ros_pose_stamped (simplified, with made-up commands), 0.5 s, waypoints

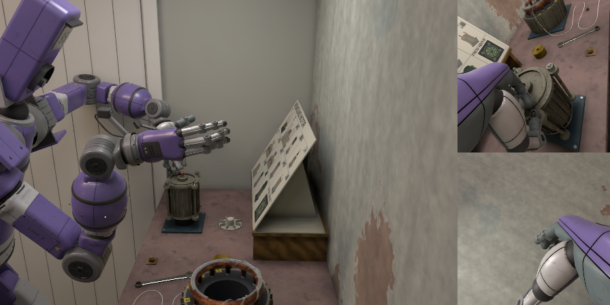R 545 -237 489, 83 53 18, 52 -85 10, 96, tips 15 -12 123, 21 106 124, 4 106 125, -13 107 122. L 443 276 165, -1 1 -100, -55 84 1, 9, tips 18 -30 106, 18 -64 108, 7 -43 74, -10 -40 66. Base. Camera 525 -1099 747, 7 93 -35, 100 -8 0
right_pose: {position: {x: 0.5448, y: -0.2370, z: 0.4894}, orientation: {x: -0.607, y: -0.209, z: -0.746, w: 0.177}}
right_gripper: {position: 0.0960}
right_thumb: {thumb_x: 0.0150, thumb_y: -0.0121, thumb_z: 0.1231}
right_index: {index_x: 0.0211, index_y: 0.1057, index_z: 0.1242}
right_middle: {middle_x: 0.0040, middle_y: 0.1063, middle_z: 0.1253}
right_ring: {ring_x: -0.0125, ring_y: 0.1067, ring_z: 0.1216}
left_pose: {position: {x: 0.4434, y: 0.2761, z: 0.1646}, orientation: {x: 0.285, y: -0.958, z: -0.005, w: 0.003}}
left_gripper: {position: 0.0089}
left_thumb: {thumb_x: 0.0176, thumb_y: -0.0297, thumb_z: 0.1060}
left_index: {index_x: 0.0176, index_y: -0.0641, index_z: 0.1079}
left_middle: {middle_x: 0.0067, middle_y: -0.0430, middle_z: 0.0738}
left_ring: {ring_x: -0.0100, ring_y: -0.0404, ring_z: 0.0660}
base: {forward: 0.0000, left: 0.0000, turn_left: 0.000}

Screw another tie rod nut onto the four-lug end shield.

right_pose: {position: {x: 0.5448, y: -0.2374, z: 0.4891}, orientation: {x: -0.606, y: -0.210, z: -0.746, w: 0.176}}
right_thumb: {thumb_x: 0.0149, thumb_y: -0.0120, thumb_z: 0.1231}
left_pose: {position: {x: 0.4410, y: 0.2768, z: 0.1648}, orientation: {x: 0.646, y: -0.763, z: -0.005, w: 0.004}}
left_thumb: {thumb_x: 0.0176, thumb_y: -0.0296, thumb_z: 0.1060}
left_index: {index_x: 0.0174, index_y: -0.0640, index_z: 0.1078}
left_middle: {middle_x: 0.0067, middle_y: -0.0439, middle_z: 0.0731}
left_ring: {ring_x: -0.0100, ring_y: -0.0404, ring_z: 0.0661}
